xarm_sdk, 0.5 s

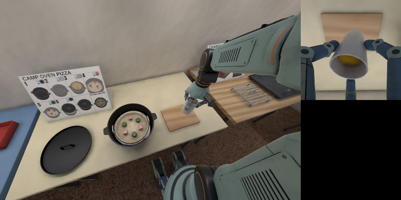R 282 -110 181, -1 1 -100, 50 87 0, 51, tips 0 -32 146, 29 17 146, -29 17 146. Base. Camera 53 188 619, 58 -18 -79, -30 -95 0
arm.set_servo_cartesian([281.9, -110.0, 180.6, 179.7, -1.1, 150.0])
arm.set_gripper_position(304)
arm.move_thumb(0.0, -32.1, 146.1)
arm.move_index(29.5, 17.4, 146.3)
arm.move_middle(-29.5, 16.8, 146.3)
base.move(0.0, 0.0, 0.0)

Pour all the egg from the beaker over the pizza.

arm.set_servo_cartesian([280.2, -2.5, 203.9, 175.3, -7.4, 150.2])
arm.set_gripper_position(216)
arm.move_thumb(0.0, -18.9, 141.6)
arm.move_index(12.6, 7.4, 139.8)
arm.move_middle(-12.3, 6.8, 139.8)
